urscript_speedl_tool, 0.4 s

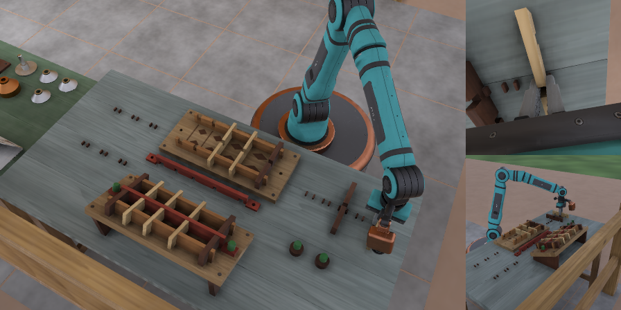R 433 1148 582, 0 100 0, 88 0 -47, 11. Camera 1175, 0 81 59, 100 0 0

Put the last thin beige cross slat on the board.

speedl(in_tool([-0.001, 0.000, -0.029, 0.00, 0.00, 0.00]), a=5)
rq_move(255)
